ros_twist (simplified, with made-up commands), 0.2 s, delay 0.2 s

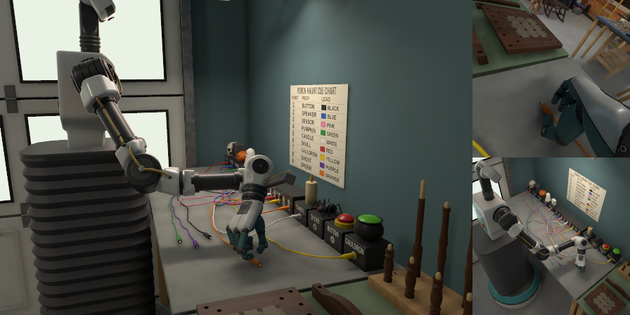R 382 -578 16, 14 -20 -97, -82 -58 0, 11, tips 17 28 107, 18 66 108, 6 43 74, -10 40 66, -22 39 60. Base. Camera 108 -1334 419, 28 94 -19, 96 -29 -2

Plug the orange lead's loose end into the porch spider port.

twist: {linear: {x: 0.004, y: 0.000, z: -0.037}, angular: {x: 0.00, y: 0.00, z: 0.00}}
gripper: {position: 0.011}
thumb: {thumb_x: 0.000, thumb_y: 0.000, thumb_z: 0.000}
index: {index_x: 0.000, index_y: 0.000, index_z: 0.000}
middle: {middle_x: 0.000, middle_y: 0.000, middle_z: 0.000}
ring: {ring_x: 0.000, ring_y: 0.000, ring_z: 0.000}
little: {little_x: 0.000, little_y: 0.000, little_z: 0.000}
cmd_vel: {linear: {x: 0.000, y: 0.000}, angular: {z: 0.00}}
